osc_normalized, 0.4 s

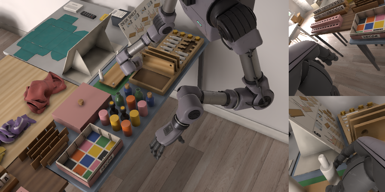R 248 -507 63, 23 -72 -65, -97 -23 -9, 19, tips 15 23 125, 23 70 126, 5 45 65, -12 42 58, -28 40 52. L 333 301 322, -6 7 -100, -99 13 7, 96, tips 15 12 123, 26 -105 124, 5 -106 125, -16 -106 122, -40 -102 103. Base. Camera 564 931 1377, -17 -65 -75, -93 35 -9

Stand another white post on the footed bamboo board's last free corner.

[-0.005, 0.011, 0.009, 0.000, 0.000, 0.000, 0.57, 0.000, 0.000, 0.000, 0.000, 0.000, 0.000, 0.000, -0.005, 0.032, 0.001, -0.006, 0.027, 0.002, -0.006, 0.025, 0.000, 0.000, 0.000, 0.000, 0.000, 0.000, -1.00, 0.000, 0.000, 0.000, 0.000, 0.000, 0.000, 0.000, 0.000, 0.000, 0.000, 0.000, 0.000, 0.000, 0.000, 0.000, 0.000, 0.000, 0.000]
